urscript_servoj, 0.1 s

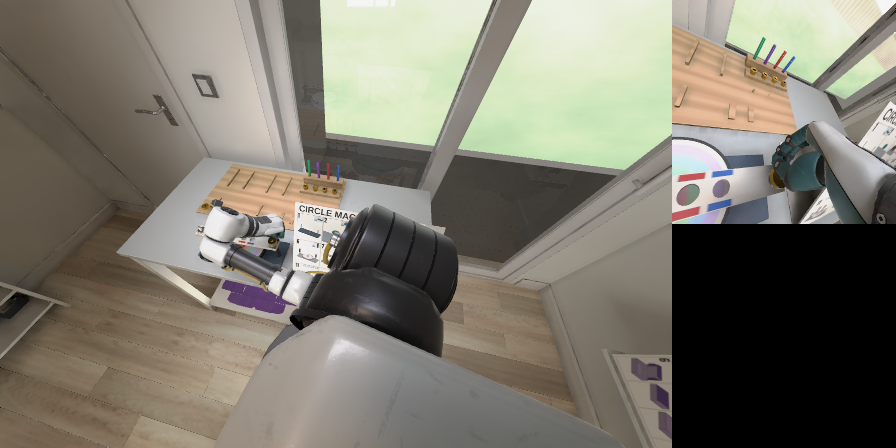R joints 12 6 92 -33 -114 99, 374 -377 917, 0 -2 -100, -38 -93 2, 0, tips 26 49 119, 26 56 126, 9 53 124, -10 43 56, -22 42 51. Torso joints 455. Base. Head -67 53. Camera 18 -74 1549, 23 -55 -80, -92 -39 0
servoj([0.2093, 0.1064, 1.5989, -0.5721, -1.9905, 1.7343])
rq_move(255)
set_thumb([0.026, 0.049, 0.119])
set_index([0.026, 0.056, 0.126])
set_middle([0.009, 0.053, 0.124])
set_ring([-0.010, 0.043, 0.056])
set_little([-0.022, 0.042, 0.051])
set_torso([0.455])
set_base([0.000, 0.000, 0.0000])
set_head([-1.1702, 0.9264])

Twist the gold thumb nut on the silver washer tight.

servoj([0.2122, 0.0993, 1.6007, -0.5733, -1.9870, 1.7289])
set_thumb([0.017, 0.034, 0.123])
set_index([0.024, 0.063, 0.126])
set_middle([0.006, 0.063, 0.124])
set_ring([-0.010, 0.041, 0.062])
set_little([-0.021, 0.041, 0.054])
set_base([0.000, 0.000, 0.0004])
set_head([-1.1690, 0.9258])
